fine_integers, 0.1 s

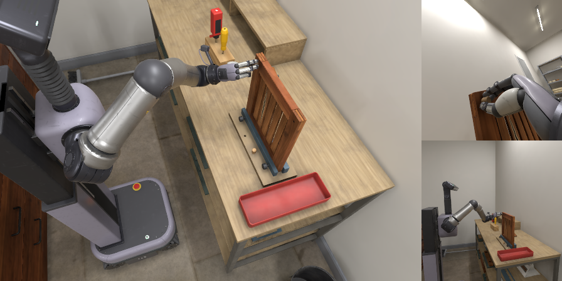R 604 8 297, 100 -1 0, -1 -81 59, 10, tips 12 26 105, 20 47 106, 5 50 105, -8 34 55. Base. Camera 260 -578 877, 18 51 -84, 95 -32 1
60377,766,29677,18604,5957,18566,953,1250,2613,10482,2033,4684,10613,522,4968,10530,-846,3380,5511,0,0,0

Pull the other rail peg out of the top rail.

59972,813,29601,18610,5961,18559,0,1350,3613,10182,1894,4220,10354,522,4668,10330,-845,3379,5223,-17,13,0
